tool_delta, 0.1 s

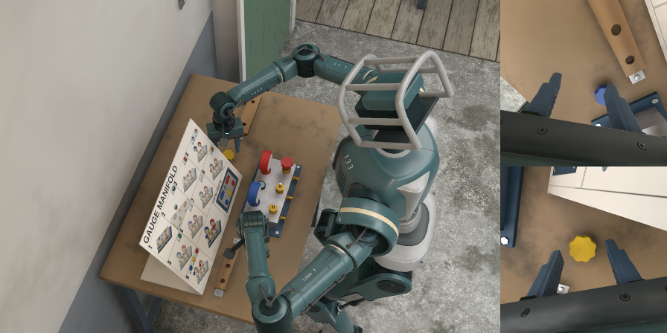R -97 1737 1159, 3 99 -13, -97 0 -23, 56. L -13 1717 779, 0 100 0, -46 0 89, 56. Base. Camera 1784, -1 85 53, 100 1 0

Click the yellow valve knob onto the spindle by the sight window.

R500500500 L500500505500500500500 B500500500
